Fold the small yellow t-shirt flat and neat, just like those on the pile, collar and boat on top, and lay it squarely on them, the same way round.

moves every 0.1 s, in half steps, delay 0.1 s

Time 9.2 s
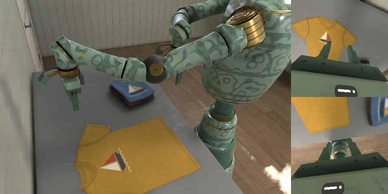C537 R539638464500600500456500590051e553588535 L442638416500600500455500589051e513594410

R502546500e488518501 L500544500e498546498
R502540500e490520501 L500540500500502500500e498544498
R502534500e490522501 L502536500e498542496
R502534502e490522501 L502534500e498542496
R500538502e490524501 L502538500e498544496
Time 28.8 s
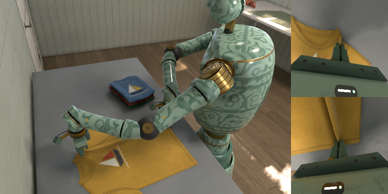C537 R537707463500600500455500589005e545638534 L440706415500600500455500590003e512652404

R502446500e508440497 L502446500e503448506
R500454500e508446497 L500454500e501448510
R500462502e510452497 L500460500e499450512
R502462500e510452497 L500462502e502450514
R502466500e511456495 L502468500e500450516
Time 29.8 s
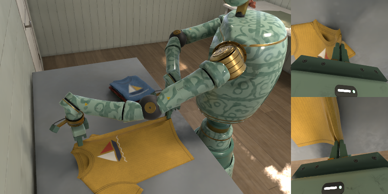C537 R537691463500600500455500589005e549617532 L440691415500600500455500590003e512632409

hold
hold
hold
R500490502500498500500 L504490498500498500500
R500480504502496500500 L505478493
R500468504502494502500 L509468487502494502500
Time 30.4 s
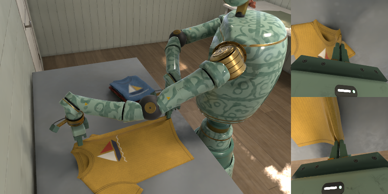C537 R537690464500600500455500589005e548617532 L440690415500600500455500589003e513632409

R500458504502494502500 L510460483504492502500
R497448508504492502500 L512450479504490502500
R495444511504490502500 L513446474504490502500
R495444511504488502500 L515444474504490502500
R493446513504488502500 L517444472504488504500
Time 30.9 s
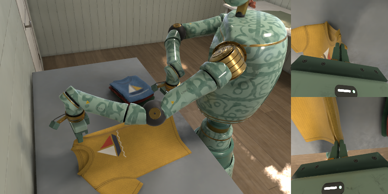C537 R536679465498600503449497586005e546608534 L443679410498600503449497586003e516632401

R489446513506486503500 L519444470506486503500
R488446515507486505500 L521446470506484503500
R486448516507484505500 L521446468506482503500
R484450516507482505500 L523448467507482505500
R482452518506482503500 L525450467507482505500
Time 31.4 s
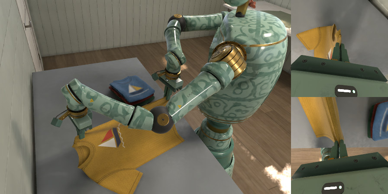C537 R533664469494600507438491578005e545598536 L448664402494600507438491578003e521629390

R480452518507484505500e499476510 L526450465509482505500
R478454519507482505500 L528452465509482505500
R476456519507480505500 L530452466507480505500
R472454519507480507500 L530452466505478506500
R470456519507478509500 L532454466507478505500
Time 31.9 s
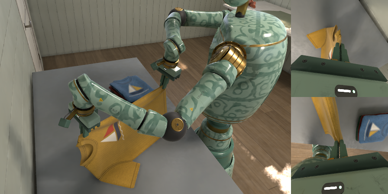C537 R527652474488599510426484566005e545591539 L454652393487598511427483566003e529623376

R468458518505478508500 L535456468507478507500
R466458518505478508500 L537456468507476507500
R466458516505478508500 L537456470505478508500e545482467
R463458514505478508500 L539456473505478506500e538498478
R461458512505478509500 L542458475505476506500
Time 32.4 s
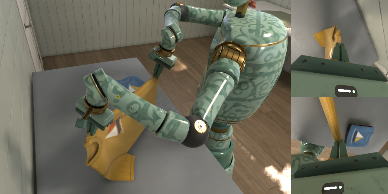C537 R518640478479597512416476548005e545586543 L464640384477597512417474549003e541616365

R459458511505478509500 L542458475505476506500
R457458509505476509500 L543458475503476508500
R458460507503476508500 L544460477503476508500
R456460503501476510500 L546460479503474506500
R454460501501476510500 L546460481503474506500
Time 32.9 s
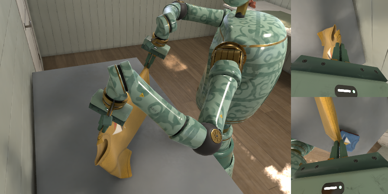C537 R507630481469595510410468528005e545584544 L475629378468594510410466529003e550619362

R454460499501476510500e497514494 L546460483501474506500
R456460499501476510500 L548460483501474508500e537488486
R460464498501476508500 L545462485503476506500e540482483
R466468498501480508500 L539468488503480506500e537480486
R472476497501486506500 L529476491502484504500e529484489
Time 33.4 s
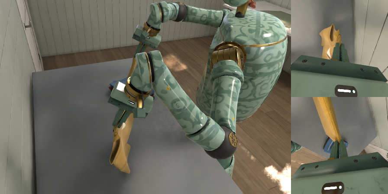C537 R495619481461592503408461507005e545586543 L487619373460592503409460508003e560618358

R480482498501490506500 L519484494502488502500e519488492
L510492497
R498496500 L504496500
hold
hold
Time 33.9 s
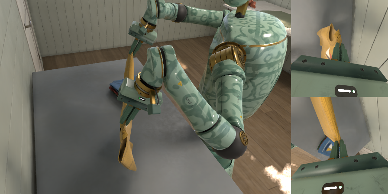C537 R490616480458591500409458500005e545587542 L491615372458591500409458500003e564615356

L502498500
hold
hold
R500498502
hold
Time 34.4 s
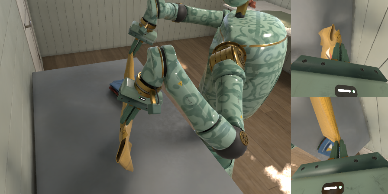C537 R490616480458591500409458500005e545587542 L491615372458591500409458500003e564615356

hold
hold
hold
R502500502
R502500504 L498498502
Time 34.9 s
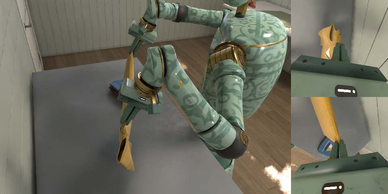C537 R490615480458591500409458500005e545587542 L491615372458591500409458500003e564615356

R501498506 L496498504 B500500502
R501498506 L495498507 B500500504
R501498508500502500500 L493500509500502502500 B500500505
R501500510 L491500511 B500500506
R500500514502504500500 L489498513500504500500 B500499507
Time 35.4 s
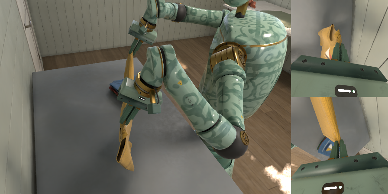C537 R490615481458591499409458500005e545587543 L491615372458591500409458499003e564615356

R500500516 L488498515 B499499509
R500498518500504500500 L484498518500504500500 B499500510
R500498518500504500500 L484498518500504502500 B500500511
R498498520500506500500 L480500520500504500500 B500500513
R499500524500506500500 L478500523500506500500 B499500514
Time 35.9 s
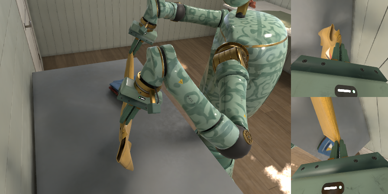C537 R490615481458591500409458499005e543586544 L491615372458591500409458499003e565613355

R501500526500506500500 L479498525500506502500 B499499514
R501498526500506500500 L479496527500506502500 B499499515
R499498528500506500500 L475498531500506500500 B499499517
R499500528500506500500 L471498529500506500500 B499500518
R500500532500508500500 L469498530500508502500 B499500519
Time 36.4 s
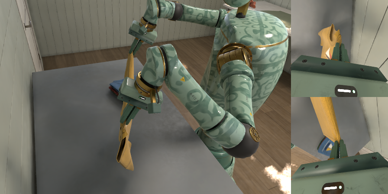C537 R491615481458591500409458500005e540586545 L491615372458591500409458500003e568609352

R498498532500508500500 L471498531500508502500 B499499519
R498498534502508500500 L470498536500508500500 B499499521
R500498538502508500500 L468498538500508500500 B500499522
R498498536500510500500 L466500536502508502500 B500499521
R498498536500510500500 L464500538502508502500 B499499522
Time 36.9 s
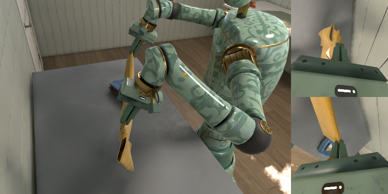C537 R491615481458591500409458499005e535584547 L491615372458591500409458500003e574600349

R498498540500510498500 L464498538500508502500 B498500523
R500498540500508498500 L466496540500510502500 B499500524
R498500540500508500500 L464498540500510500500 B499499524
R496502541502510500500 L460500543500510500500 B499499525
R497500545500512500500e501504528 L461498545500510502500 B499499525
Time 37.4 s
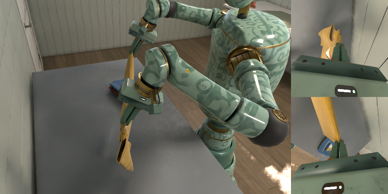C537 R490616481458591500409458499005e531583548 L491616371458591500409458499003e578589348

R500498540500510500500e501504530 L462498540500510502500 B499499525
R500498540500510500500 L462498540500510502500 B499499525
R497498543502510500500 L460498543502510500500 B499499525
R497498545502510500500 L461496545502510500500 B499499525
R499500542500510500500 L463498544500510502500 B499499525
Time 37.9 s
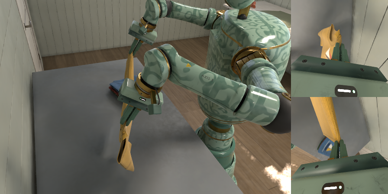C537 R490615480458591500409458499005e526583550 L491615371458591500409458499003e582579350

R499500542500510500500 L460498543500508502500 B499499526
R499498542500510500500 L460498543500508502500 B498499526
R498498540500510500500 L462500542500510500500 B498500524
R500498540500510500500 L462498542500510500500 B499500524
R498500540502510500500 L462498540502510502500 B499499524
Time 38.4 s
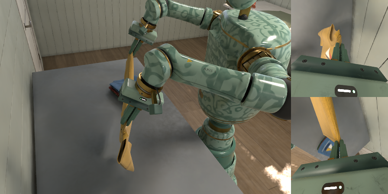C537 R491615480457591499409457500005e521581550 L492615371458591499409458499003e584571352

R496500541502508498500 L462498540500510502500 B499499524
R498498538500508498500 L464496538500508502500 B499499523
R500498536500508500500 L466498538500508500500 B499499522
R498500536500510500500e503504528 L466500536500508500500 B499499522
R498500536500510500500 L466498536500508502500 B499500521
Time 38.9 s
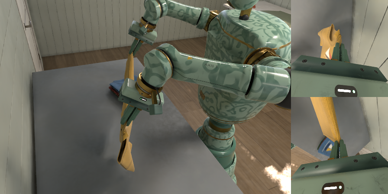C537 R491615480458591499409458499005e518580551 L492615371458591499409458499003e585568355

R498500534502508500500 L470498534500508502500 B499500520
R500498532502508500500 L471498531500508500500 B499499520
R500498532500506500500 L471498531500508500500 B499499520
R498498532500506500500 L471498531500506502500 B500499518
R497498528500508500500 L473498529500506502500 B500499516
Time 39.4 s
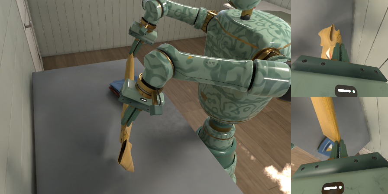C537 R491616480458591499409458499005e514579551 L492615371458591499409458499003e586566359

R499500524 L477500525500506500500 B499500515
R501500524500506500500 L479498525500506500500 B499500515
R502498522502506500500 L480498522 B499499514
R498498522502506500500 L480500520500504500500 B499499513
R498500520500504500500 L482498520500504500500 B500500511
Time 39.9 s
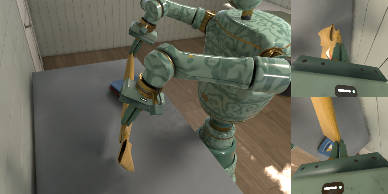C537 R491615479458591500409458499005e512578551 L492615370458591499409458498003e587565361

R500498516500504500500 L486498516500504502500 B500500510
R500498514 L487498513 B500500509
R500498514500502500500 L489498513500502500500 B499500508
R501500512500502500500 L491498511500502500500 B499500506
R501500510500502500500 L493500509500502500500 B500500505
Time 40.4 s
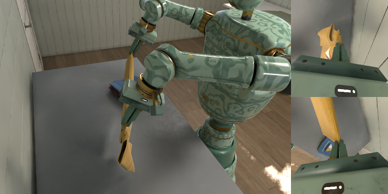C537 R490615479458591499409458498005e510578551 L492615370458591499409458498003e587565363

R501498506500502500500 L495498507 B500500504
hold
hold
L502498502
R500500502
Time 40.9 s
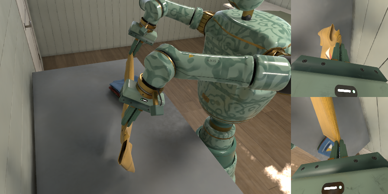C537 R491615479458591499409458499005e510578550 L492615370458591499409458498003e587565363

hold
hold
hold
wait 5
R502498500 L502498500
R504500496 L504498496 B500498500
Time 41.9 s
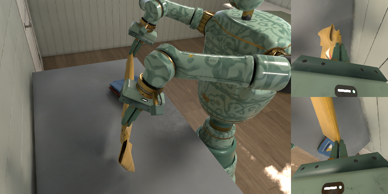C537 R490616479458591499409458499005e510578551 L492615370458591499409458498003e587565363

R505500493 L505498491 B500496500
R505498491 L505498491 B501494500
R507498489 L507498489 B501493500
R508500483 L508500483 B501491500
R510500481 L510500481 B501490500
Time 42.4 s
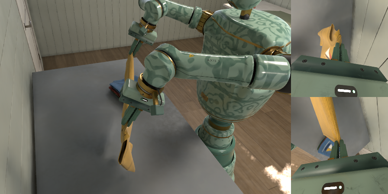C537 R490616479458591499409458499005e509577551 L492615370458591499409458498003e588565364

R512498481 L512498479 B501488500
R514498478 L511498477 B501487500
R513498476 L513498476 B501486500
R513500472 L515498472 B501485500
R515500472 L515498470 B501485500
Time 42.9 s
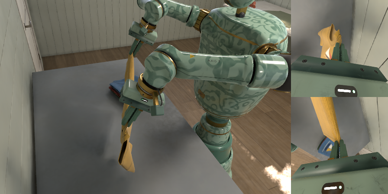C537 R491616479458591500409458499005e506575550 L493615370458591499409458498003e588566368

R515498472 L515498470 B502484500
R517498470 L515500470 B502483500
R515500470 L513500472 B502484500
R515500470 L515498470 B501484500
R515498470e503500470 L517498468 B501483500
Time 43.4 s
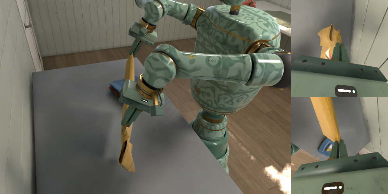C537 R491616479458591500409458499005e503573550 L492616370458591499409458498003e588568373

R517498472e503500472 L517498470 B502484500
R513498474e505496471 L513498474 B502485500
R513498472e505496473 L513500472 B501485500
R515500474 L513500474 B501486501
R514498478 L512496479 B501488500
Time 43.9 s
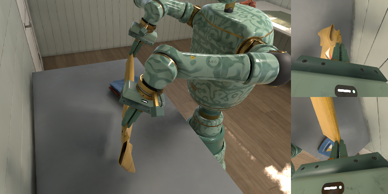C537 R491616478458591500409458499005e500572549 L493616370458591499409458498003e588570379

R512498479 L512498479 B501488500
R508500483 L510500481 B501490500
R508500485 L508498485 B501491500
R507498487 L507498487 B501493500
R505498491 L505498491 B500495500
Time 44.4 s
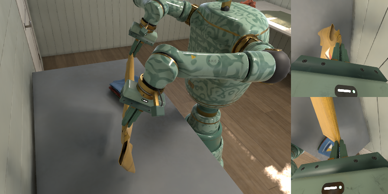C537 R491616478458591499409458498005e499572549 L493615370458591499409458498003e587571383

R506500495 L503500494 B500496500
R504500498
R502498500 L502498500
hold
hold
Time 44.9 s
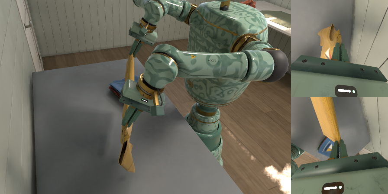C537 R491616478458591499409458499005e499571549 L493615370458591499409458498003e586571384

hold
hold
hold
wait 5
R494498497500498500500 L502498498500498500500
R485496492500496500500 L503496494500494502500
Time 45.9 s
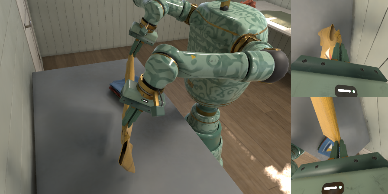C537 R491616478458591499409458498005e499571549 L493615370458591499409458498003e587571384

R474496487500492502500 L505496489500492502500
R468494481500488502500 L508494485500490502500
R459494476498486502500 L508494481500486502500
R455494473498484504500 L508494481498484502500
R451496471498484504500 L508494479498484502500
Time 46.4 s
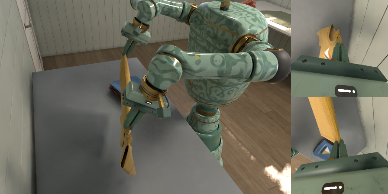C537 R481614473457590494411457488005e498577547 L494614365457590494411456488003e589570384

R450496469498484504500 L510494479498484502500
R450496467498484504500 L510496479500484502500
R450498467498484504500 L508498479500484502500
R448498466498484504500 L508500479500484504500
R448500464498484504500 L508502481498484504500
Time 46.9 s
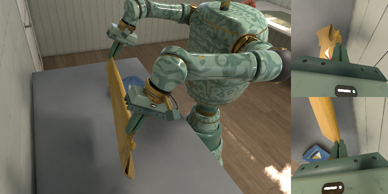C537 R467614464457589488414455476005e499584540 L496614359456589488415454475003e591570383

R449504459498484504500 L508504481498484502500
R447504458498484504500 L508506481498484502500
R447508456497484506500 L506508483498484502500
R449510455497484506500 L508512483498484504500
R455514459496484504500 L511514487498484504500
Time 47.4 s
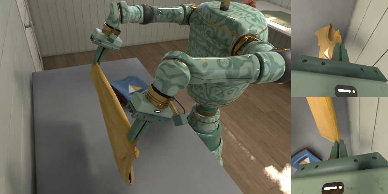C537 R453617453457588481420453464005e505587527 L498616354456587480420452464003e592570383

R462516464496484504500 L513518490498484504500
R473520473497488506500 L516522496500488502500
R482524482498492504500 L518526502500494500500
R495528491 L523530507
R506532499 L527534511500498500500
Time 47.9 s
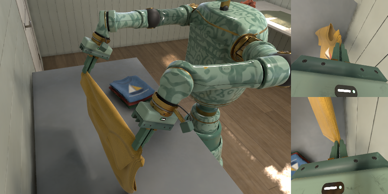C537 R446623447457587476424451457005e511587519 L501622353456587476424450458003e596571382

R517536508498500502500 L530536517
R526540517 L534540520
R533542525 L537544524
R541544528500498500500 L539546526e539528490
R548546531 L541546528500498500500e539534490
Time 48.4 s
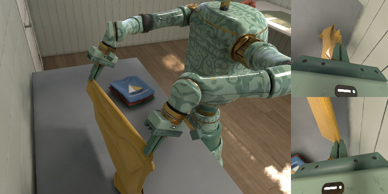C537 R453635451456586475425450457005e502600532 L511635359456586475425450457003e607577378

R550548535 L542546530
R550548537 L542548530
R550548537 L542548530
R552548534 L542548530
R550548535 L542548530
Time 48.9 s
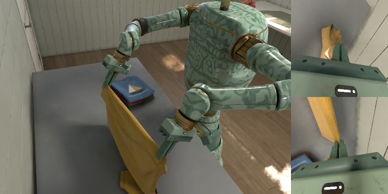C537 R467648460456586475425449457005e497609545 L522648367456586475425449457003e617586377

R548548533 L541548528
R546546531500498498500 L539546528
R541544528 L537544526
R539544526 L537544524
R537542524 L537542522
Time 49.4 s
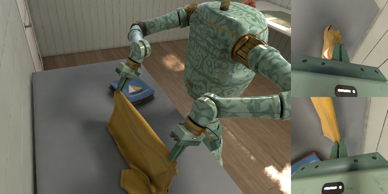C537 R479660468457586474425450456005e497617554 L532660374456586475425450457003e625593377

R535544524 L537542522
R535542522 L535542522
R535542522 L535540522
R532540521 L537540522
R532538519 L537540522
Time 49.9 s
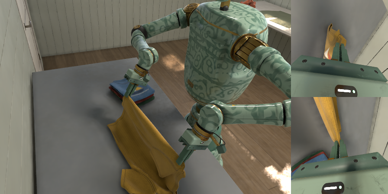C537 R487670473457587474425450456005e498623558 L541670379456586475425450457003e631599378

R532538521 L534540520
R530540521e506518513 L535540522e523524509
R530540521 L537538522e526528513
R532538521 L537538522e528524513
R535538522 L539540522e524522513
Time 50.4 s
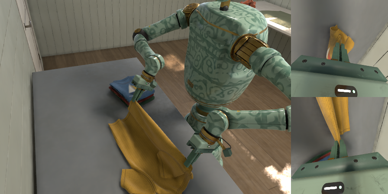C537 R495681478457587474425450456005e500629562 L550681385456586475425450457003e638605381

R535538522 L537538524e524520513
R537540524 L537538524
R539538524 L539536524
R539536526 L541538526500498498500
R539534526 L541536526
